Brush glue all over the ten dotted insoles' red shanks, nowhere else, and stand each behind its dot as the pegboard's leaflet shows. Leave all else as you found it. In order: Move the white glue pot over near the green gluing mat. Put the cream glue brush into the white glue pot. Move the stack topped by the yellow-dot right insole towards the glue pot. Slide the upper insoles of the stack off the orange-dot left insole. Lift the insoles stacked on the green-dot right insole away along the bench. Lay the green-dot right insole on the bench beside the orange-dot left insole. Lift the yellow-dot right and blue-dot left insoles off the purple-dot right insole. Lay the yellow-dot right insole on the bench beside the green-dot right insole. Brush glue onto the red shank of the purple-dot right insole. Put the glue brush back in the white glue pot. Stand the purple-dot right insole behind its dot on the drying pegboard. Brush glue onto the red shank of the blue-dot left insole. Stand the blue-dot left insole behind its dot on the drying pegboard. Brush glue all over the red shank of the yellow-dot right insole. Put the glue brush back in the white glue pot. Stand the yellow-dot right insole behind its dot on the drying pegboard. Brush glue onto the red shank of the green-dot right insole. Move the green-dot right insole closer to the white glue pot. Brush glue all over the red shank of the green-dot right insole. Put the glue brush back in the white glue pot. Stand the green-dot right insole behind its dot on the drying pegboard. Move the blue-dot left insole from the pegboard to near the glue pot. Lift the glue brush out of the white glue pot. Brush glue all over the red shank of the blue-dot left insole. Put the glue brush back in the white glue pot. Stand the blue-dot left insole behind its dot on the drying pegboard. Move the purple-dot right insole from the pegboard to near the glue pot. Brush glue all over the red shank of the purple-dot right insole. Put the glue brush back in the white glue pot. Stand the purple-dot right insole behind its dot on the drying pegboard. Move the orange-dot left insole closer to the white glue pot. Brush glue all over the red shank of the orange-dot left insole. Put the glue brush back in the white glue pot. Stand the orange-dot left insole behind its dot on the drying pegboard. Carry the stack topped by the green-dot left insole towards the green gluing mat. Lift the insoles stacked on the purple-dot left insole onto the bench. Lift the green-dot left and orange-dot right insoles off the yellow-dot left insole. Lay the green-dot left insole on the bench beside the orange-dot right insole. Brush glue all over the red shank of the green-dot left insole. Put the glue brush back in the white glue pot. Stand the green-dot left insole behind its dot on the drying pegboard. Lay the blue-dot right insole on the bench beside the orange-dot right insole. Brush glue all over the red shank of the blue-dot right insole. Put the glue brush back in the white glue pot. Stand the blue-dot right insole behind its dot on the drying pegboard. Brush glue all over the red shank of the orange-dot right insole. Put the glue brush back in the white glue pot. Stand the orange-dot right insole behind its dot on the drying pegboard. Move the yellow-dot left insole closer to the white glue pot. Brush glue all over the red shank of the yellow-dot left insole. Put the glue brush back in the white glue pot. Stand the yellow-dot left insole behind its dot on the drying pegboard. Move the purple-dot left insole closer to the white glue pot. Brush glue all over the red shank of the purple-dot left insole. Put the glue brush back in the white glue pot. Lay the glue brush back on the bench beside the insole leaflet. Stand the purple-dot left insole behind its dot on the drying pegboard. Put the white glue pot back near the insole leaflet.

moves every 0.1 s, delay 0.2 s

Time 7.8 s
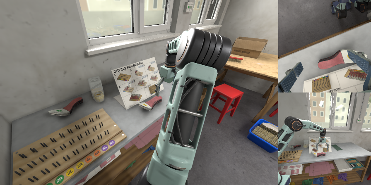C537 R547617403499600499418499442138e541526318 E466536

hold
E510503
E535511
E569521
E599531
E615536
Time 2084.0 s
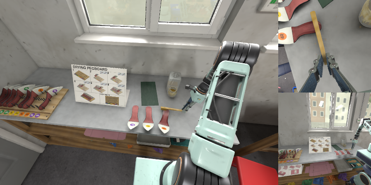C549 R588684364468593484520523595013e577553327 E506549

R518501498500500499500
R508495488503500498500
R494487474507499498500
R485486466515500497500
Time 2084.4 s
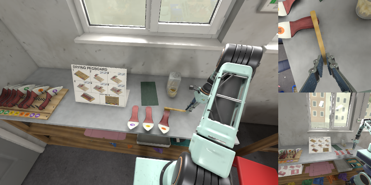C549 R594684364468594485520523595013e580554326 E506549

R484494464523500495500
R489499469521500495500
R495500482511500498500
hold
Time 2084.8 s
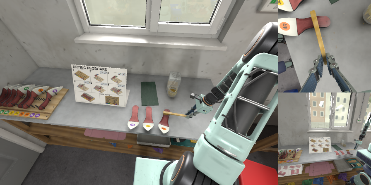C549 R590680348475596510520495598013e583536311 E506549

hold
hold
R506504515489504504500
R513508531477508507500
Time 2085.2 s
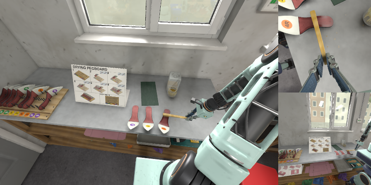C549 R589680346476596515520490597013e588533303 E506549

R515509536473508507500
R504506524482506503500
R492503510
R491502503
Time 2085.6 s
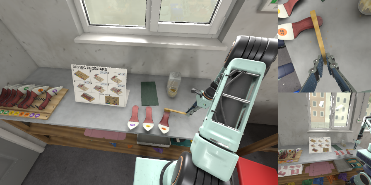C549 R594683357467594489529521593013e580546320 E506549

R498502501
R507501498500500500500
R512500496
R515500495
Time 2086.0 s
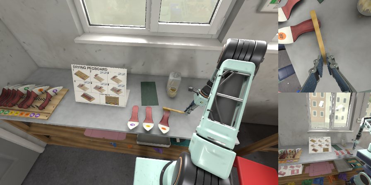C549 R591684359468594488531522593013e578550324 E506549

R514500495
R503498498
R491497503500499499500
R484498506
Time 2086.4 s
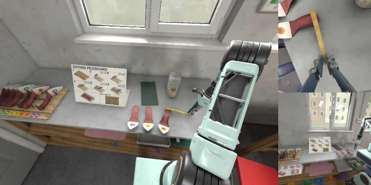C549 R597684357468594488531522593013e580551324 E506549

R484500506499500500500
R491502503
R499503500500500500500
R507502498
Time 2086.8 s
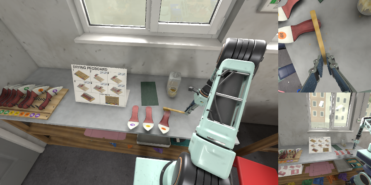C549 R591683359469594487530523593013e577549325 E506549

R512501496500500499500
R515500496
R514500496500500499500
R502493486503500498500
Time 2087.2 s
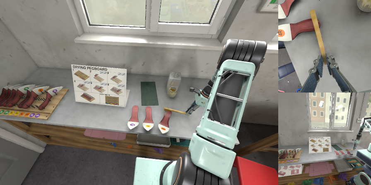C549 R594684358469594487530522593013e578550325 E506549

R489486473507500497500
R482488466515500495500
R483497467522500493500
R488500472520500493500
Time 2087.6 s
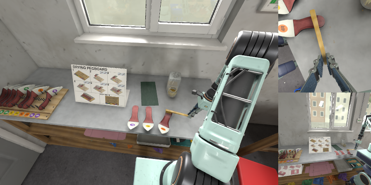C549 R594680350473596496531513594013e579543319 E506549

R495499484510500496500
hold
hold
hold
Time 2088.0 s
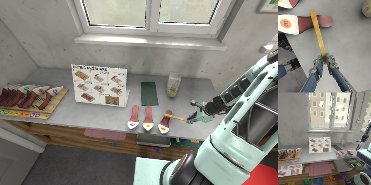C549 R589680341481597518532489594013e587530301 E506549

R500490500
R500480503500499500500
R500472516499497499500
R501469532497494497500
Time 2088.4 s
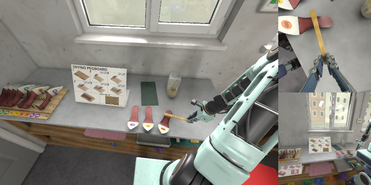C549 R589677341481597517531489594013e585529300 E506549

R501467541496492495500
R500467543497492495500
R501467542498493495500
R502467542498493495500
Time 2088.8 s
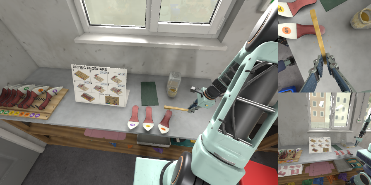C549 R590663355484598512521492597013e572524303 E506549

R501468542497492496500
R501468542497492496500
R502468542497493496500
R502468542497493496500
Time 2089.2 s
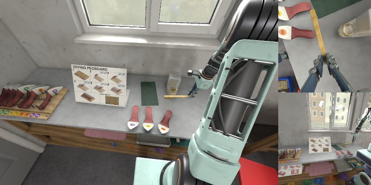C549 R590650371489599507511494599013e562525308 E506549

R501468542497492496500
R501470539497492496500
R501477531498494497500
R500485521499496498500
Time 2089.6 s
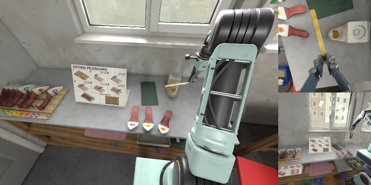C549 R590634392495600500497500600013e559531316 E506549

R501493510
R501498502
hold
R500500500
